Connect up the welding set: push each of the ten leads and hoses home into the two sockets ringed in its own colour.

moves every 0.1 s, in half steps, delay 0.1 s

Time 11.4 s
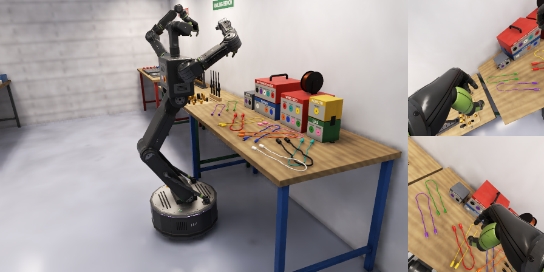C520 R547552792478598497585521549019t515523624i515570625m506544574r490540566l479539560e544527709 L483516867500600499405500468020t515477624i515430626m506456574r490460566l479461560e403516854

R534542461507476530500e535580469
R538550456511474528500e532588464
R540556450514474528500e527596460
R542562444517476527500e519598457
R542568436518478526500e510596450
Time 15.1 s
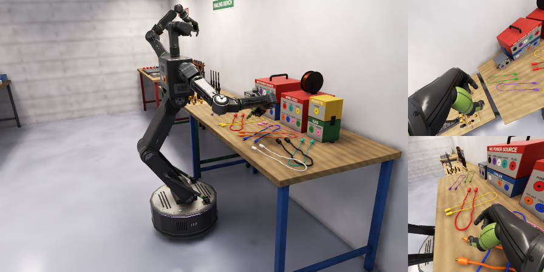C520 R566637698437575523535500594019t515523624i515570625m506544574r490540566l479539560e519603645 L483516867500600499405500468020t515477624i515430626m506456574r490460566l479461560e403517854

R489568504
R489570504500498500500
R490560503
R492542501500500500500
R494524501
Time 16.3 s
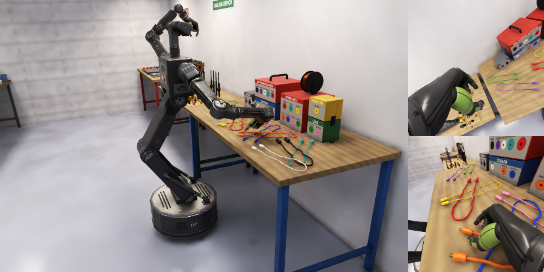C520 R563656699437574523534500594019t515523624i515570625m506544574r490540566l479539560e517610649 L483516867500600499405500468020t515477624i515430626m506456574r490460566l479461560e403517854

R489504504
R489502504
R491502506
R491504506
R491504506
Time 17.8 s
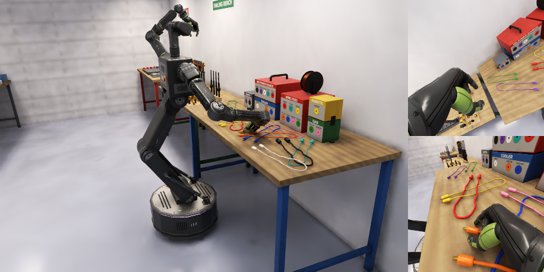C520 R559662701437574523534500594019t515523624i515570625m506544574r490540566l479539560e514613649 L483516867500600499405500468020t515477624i515430626m506456574r490460566l479461560e403517854

hold
R500498500
hold
hold
hold
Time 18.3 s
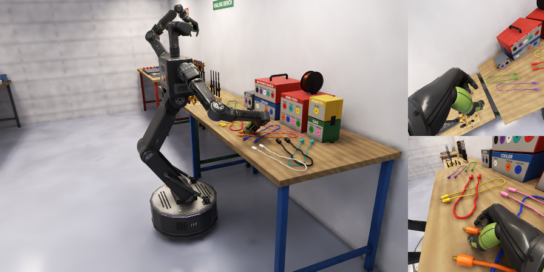C520 R559662701437574523534500594019t515523624i515570625m506544574r490540566l479539560e513613648 L483516867500600499405500468020t515477624i515430626m506456574r490460566l479461560e403517854

Rt500504500i500497500
Rt500506500i500496500
Ri500496500
Rt500505500i500496500
Rt500504500i500496500
Rt499504500i500495500
Rt499504500i500495500
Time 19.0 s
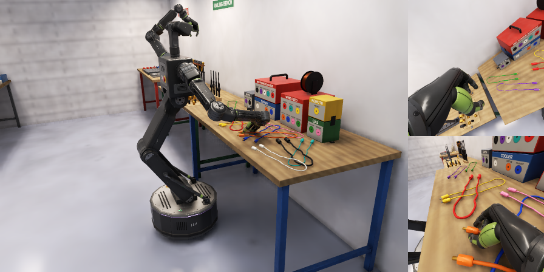C520 R559662701437574523534500594009t515530624i515565625m506544574r490540566l479539560e513613648 L483516867500600499405500468020t515477624i515430626m506456574r490460566l479461560e403517854

Rt500504500i501495500
Rt500503499
Rt501518494i503483494m500500498r500500498l500500498
Rt502524491i504477490m500500497r500500497l501500497
Rt502518494i503482493m500500497r500500497
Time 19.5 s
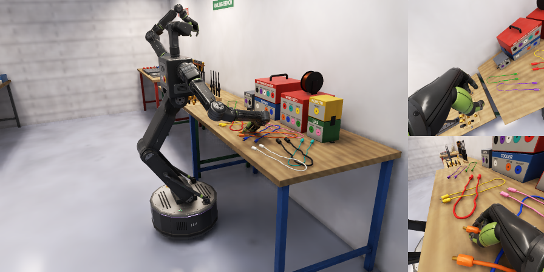C520 R559662701437574523534500594004t515533624i516561626m506544574r490540566l479539560e514612648 L483516867500600499405500468020t515477624i515430626m506456574r490460566l479461560e403517854

Rm500500497r500500497l501501497
Rm500500497r500500497
Rm500500497r500500497l500500498
Rm500500497r500500497l500500498
R498486499
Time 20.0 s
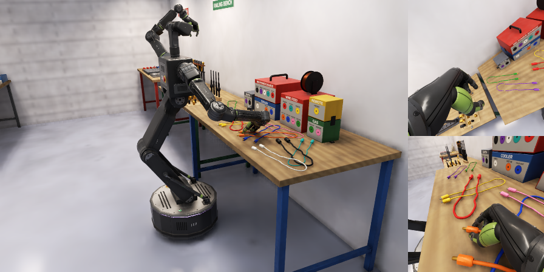C520 R559662701437574523534500594003t515534624i517559625m506544569r490540561l479540555e513613648 L483516867500600499405500468020t515477624i515430626m506456574r490460566l479461560e403517854

R500470500500502500500m500500497r500501497l500501498
R510448503500510500500
R524430508500522500500t502518494m500500497l500501498
R542434514498540499500
R557450520498556499500m500501498r500501499
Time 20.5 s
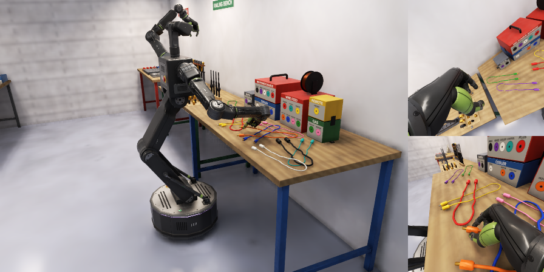C520 R561652702439574528542500591003t515534624i517559625m506544565r490541557l478541552e512609645 L483516867500600499405500468020t515477624i515430626m506456574r490460566l479461560e403517854

R562464524498564499500t503519493i502482493l500501499
R564472525498566499500
R561480525498568499500t503523491i502479491r499501499e481484479
R559484524498568499500t504526490i503475489e487480480
R554488525500564497500t504530487i505472486r500501499
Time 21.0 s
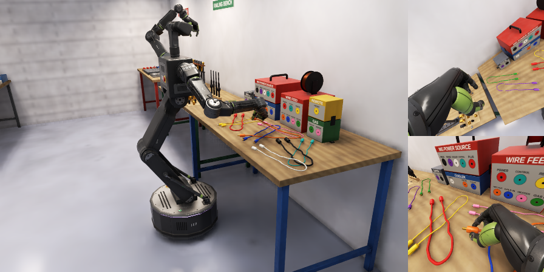C520 R578643710464575555584501554003t514534624i516560625m506545563r490542556l478542551e508605639 L483516867500600499405500468020t515477624i515430626m506456574r490460566l479461560e403517854

R547492524498562499500t504533485i506469484
R541496525498558499500t505536483i507466482r500501500
R539496524498556499500
R538498526498558499500
R539498524498564499500i507466481
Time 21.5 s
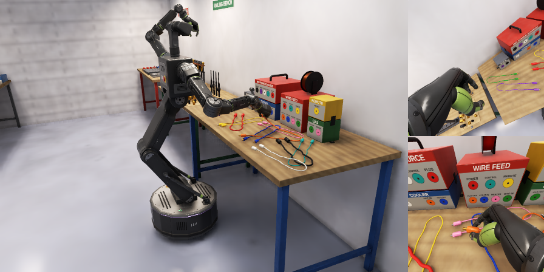C520 R592641717498576564600501501003t514535624i516559625m506545563r490543556l478542551e508605639 L483516867500600499405500468020t515477624i515430626m506456574r490460566l479461560e403517854

R538502523497570500500
R532506521497574500500
R522508521497576500500
R510512517499576502500
R501516516498574503500
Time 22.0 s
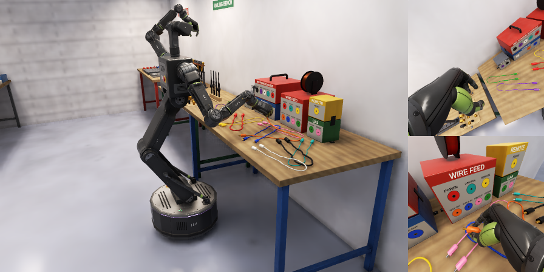C520 R603642723537577552581500442003t513535624i516559625m506545563r490543556l478542551e509628664 L483516867500600499405500468020t515477624i515430626m506456574r490460566l479461560e403517854

R504524515498572503500
R511530518498568503500e528512613
R529532521498546503500
R547530520
R547520514499504502500t508532485i506469484
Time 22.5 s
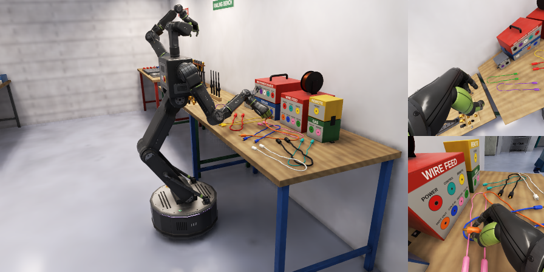C520 R607649727559578522535501406002t511535624i516559625m506545563r490543556l478542551e514634694 L483516867500600499405500468020t515477624i515430626m506456574r490460566l479461560e403517854

R530508507t509535483i507466482
R512500504
R503498500t509529487i505471486r500500499
Rt508521492i503479491m500501499r500501499l500500499
Rt507517495i502483494
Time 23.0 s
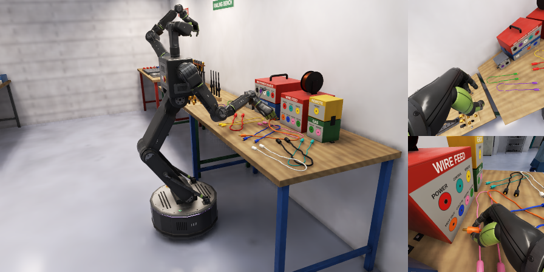C520 R615651730559578521533500406002t512535624i516559625m506545563r490543556l478542551e519632699 L483516867500600499405500468020t515477624i515430626m506456574r490460566l479461560e403517854

Rt506517494
Ri503483494l501500500
R498500496
R499500494
hold
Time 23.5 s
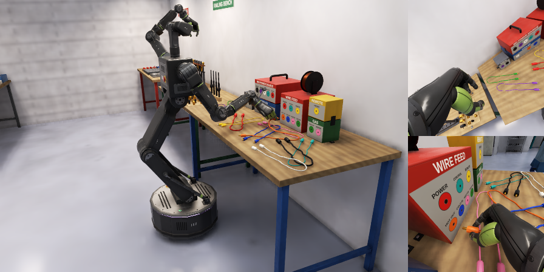C520 R615651730558578521533500406004t515534624i516560626m506546562r490544555l478542550e519632699 L483516867500600499405500468020t515477624i515430626m506456574r490460566l479461560e403517854

hold
hold
R504496501500502500500e508494499
R510494503501504498500t503517494i503482493m500499501r500499501l500500501e519486501
R520492507501506498500e526480505
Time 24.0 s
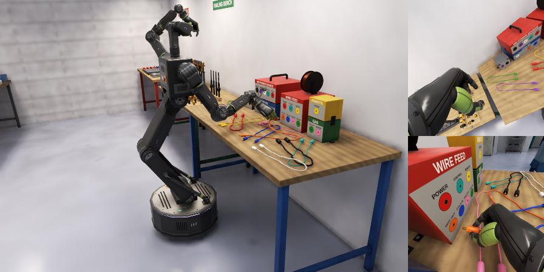C520 R616651730559578520532500405004t515534624i516560626m506546562r490544555l478542550e519631699 L483516867500600499405500468020t515477624i515430626m506456574r490460566l479461560e403517854

R523494509501508498500e527480515
R520494507
R512496504
hold
R500498497
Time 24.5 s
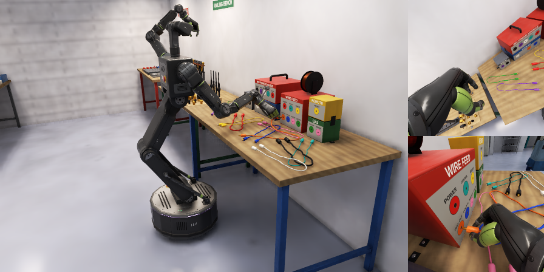C520 R621650732560578518528500404003t514534624i516560626m506545562r490543556l478542551e525627701 L483516867500600499405500468020t515477624i515430626m506456574r490460566l479461560e403517854

hold
hold
R501498498499502502500t502517494
R503498500498504503500
R503498500
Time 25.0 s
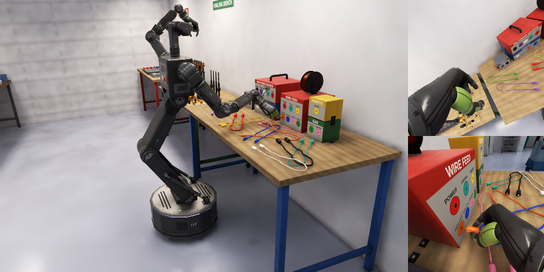C520 R621650732560578517527500404003t514534624i516560626m506545562r490543556l478542551e525627702 L483516867500600499405500468020t515477624i515430626m506456574r490460566l479461560e403517854

R503498500
R504496501
R504498501
hold
hold
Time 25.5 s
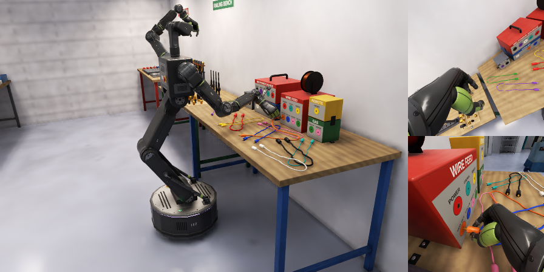C520 R622651732559579516526500404003t513534624i516560626m506545562r490543556l478542551e526625704 L483516867500600499405500468020t515477624i515430626m506456574r490460566l479461560e403517854

hold
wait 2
R498496499
hold
hold
R500498500
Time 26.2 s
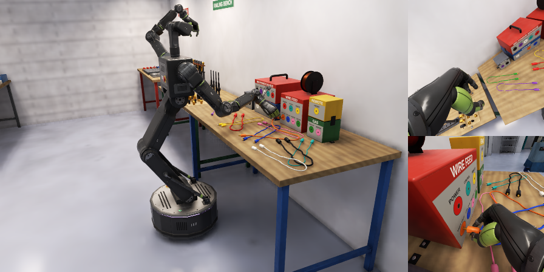C520 R622650732560579516527500404003t513534624i516560626m506545562r490543556l478542551e526625704 L483516867500600499405500468020t515477624i515430626m506456574r490460566l479461560e403517854

hold
hold
R502498501t504520493i504478491
R502498504t504524491i505475489
R505498506t504527489i505472487
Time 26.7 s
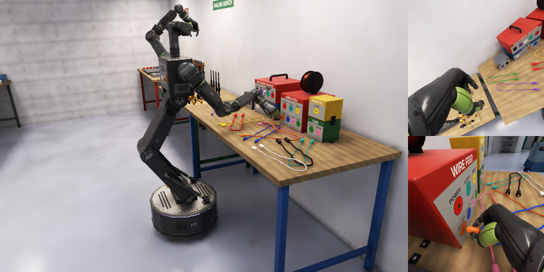C520 R623650732559579516526500404003t514534624i516560626m506545562r490543556l478542551e527625704 L483516867500600499405500468020t515477624i515430626m506456574r490460566l479461560e403517854

R510498507t504530487i506469484
R512496507t505533485i507466482
R513496510t506534484i507464480
R511498508
Rt508533484
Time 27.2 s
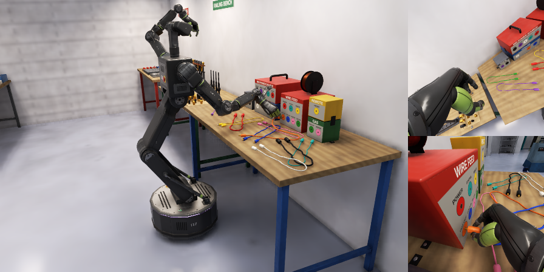C520 R624650733559579515526499403002t511536624i516560626m506545562r490543556l478542551e528624706 L482516867500600499405500468020t515477624i515430626m506456574r490460566l479461560e403517854

hold
hold
R506500509
R504500511
R506500512
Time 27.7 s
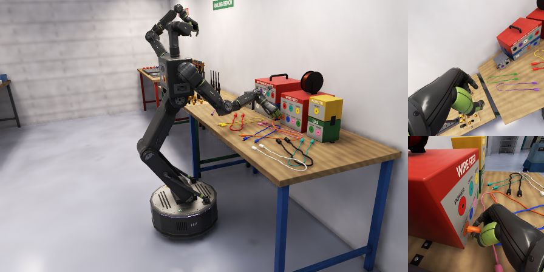C520 R624650733559579515526499403002t512536624i516560626m506545562r490543556l478542551e528624706 L483516867500600499405500468020t515477624i515430626m506456574r490460566l479461560e403517854

R509498512
hold
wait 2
R509498512
R512498514
R515496513
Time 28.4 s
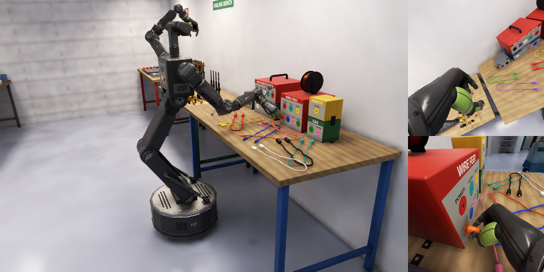C520 R624650733559579515525499403002t512536624i515561626m506545562r490543556l478542551e528623707 L482516867500600499405500468020t515477624i515430626m506456574r490460566l479461560e403517854

R518496516t507533483i507464481
hold
hold
hold
R514500515
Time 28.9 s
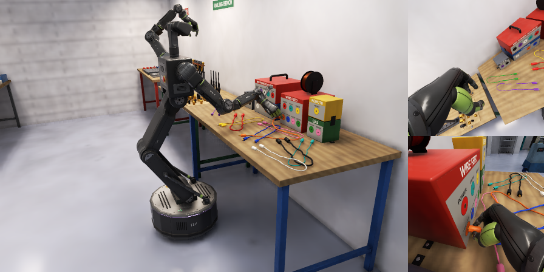C520 R625650734559579515525499403000t510538623i515563626m506545563r490543556l478542551e529622708 L482516866500600499405500468020t515477624i515430626m506456574r490460566l479461560e403517854

R517500517
R520500520
R522500521
hold
hold
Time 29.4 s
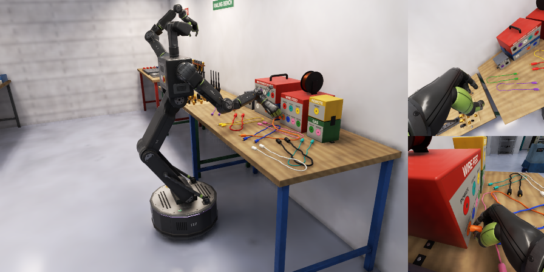C520 R626650734559579514524499403000t507541621i515565626m506545563r490543556l478542551e530621709 L482516866501600499405500468020t515477624i515430626m506456574r490460566l479461560e403517854

hold
hold
R512498511t513532482i509455475
R508498506t511529485i508461480
R505496504t503510496i502485496
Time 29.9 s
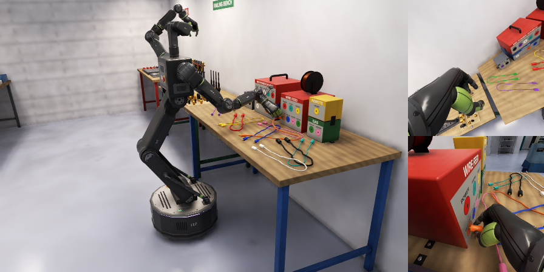C520 R626650735559579515525499403000t507542621i515565626m506545563r490543556l478542551e530622709 L482516867500600499405500468020t515477624i515430626m506456574r490460566l479461560e403516854

R502496501t500499500i500501500
R502496501t500497500i500503500
R501498498t500495500i500504499
R495498494500498500500t504489502m500499505r500498503l501498502
R487500490500496503500t506490503i500500499m500499506r500497504l500499503
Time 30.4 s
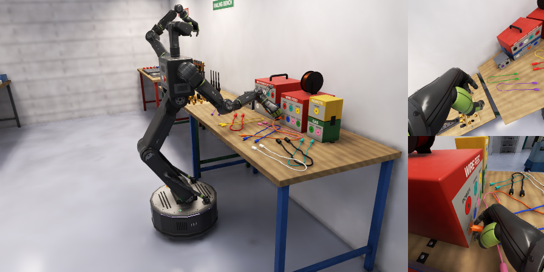C520 R626650735559579516527500404005t506537621i515570626m506545563r490543556l478542551e529623708 L483516867500600499405500468020t515477624i515430626m506456574r490460566l479461560e403517854

R479502485499494504500t507492503i501498500m500500506r500498507l501498505
R474504481499492504500i501497500m500501504l500499503
R474504481499492504500t503498501i500497500m500501504r500500504l501498503
R477502483499494504500m500500502r500500502l501499503
R484502491m500500502r500500502
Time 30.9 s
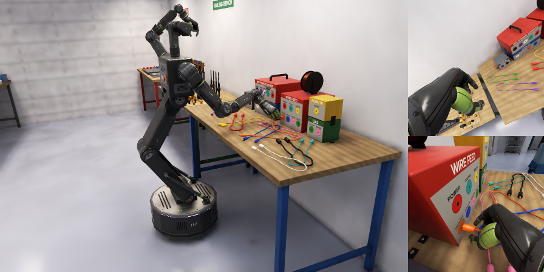C520 R620651732555581519532500405014t514527624i515568626m506544571r490540564l479539557e525626702 L483516867500600499405500468020t515477624i515430626m506456574r490460566l479461560e403517854

Rm500500502
Rr500500501l500500501
Rt500506500i500493500m500499502l500500501
Ri501489500
Ri500494500
Rt501505500i501495500
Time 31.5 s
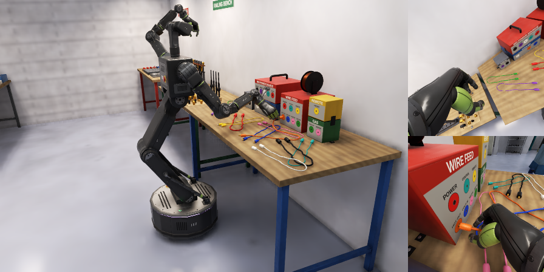C520 R619651731555582519533500406007t515531625i515562626m507543574r490540566l479539559e524627701 L483516867500600499405500468020t515477624i515430626m506456574r490460566l479461560e403517854

Rt501504499i501494499
Rt502517494i504480493m500500498r500500498l500501499
Rt500506498i501493497m499500500r499500500l500501500
R501494498t501520492i503480490m500500498r500500498l500501499
R504490501t503536480i506464477m500500497r500500497l500500497
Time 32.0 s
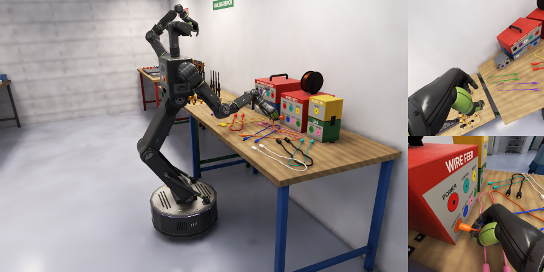C520 R619652731555582519533500406000t517537624i518555625m506543573r490540565l479539559e524627701 L483516867500600499405500468020t515477624i515430626m506456574r490460566l479461560e403517854

R506492502t504536480i507463477
R508494503t504536479i507462476m500500497r500500497l501501498
R510496503t505540476i509459472m500500497r500500497l501501498
R512498504t507543471i511455467m500500497l501501498
Rm500500497r500501497l500500498
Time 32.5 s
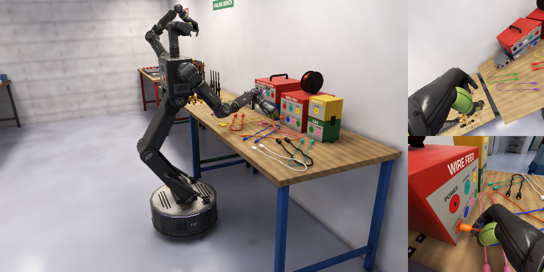C520 R620651731554582519533500405000t516539623i516556625m506544569r490540561l479540555e525627701 L482516867500600499405500468020t515477624i515430626m506456574r490460566l479461560e403517854

Rm500500497l500500498
Rm500500497r500501497l500500498
Rm500500497l500501498
Rm500501498r500501498
R511498506m500501498l500501499
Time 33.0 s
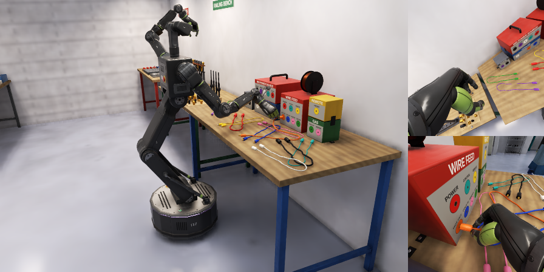C520 R620651731554582519533500405000t516541622i516557625m507544564r490541557l478541552e525627702 L482516867500600499405500468020t515477624i515430626m506456574r490460566l479461560e403517854

R513498510r499501499
R514498511r499501499e512490504
R517498510
R522498511t507541472r500501500
R523498512
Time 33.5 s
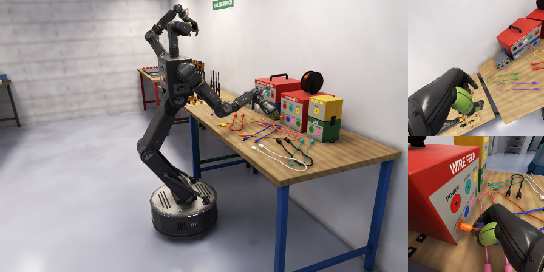C520 R620651731554582518532500405000t516541622i516558625m507545563r490543556l478542551e526626702 L482516867500600499405500468020t515477624i515430626m506456574r490460566l479461560e403517854

Rt506539475i510455470
Rt505535479i509458475
Rt504530483i508462479m500500501r500500501
Rt504526487i507466483m500500502l501499501
Rt503521490i506471487r500499502l501499502
R522498514t502516494i504476491m500500502r500499502
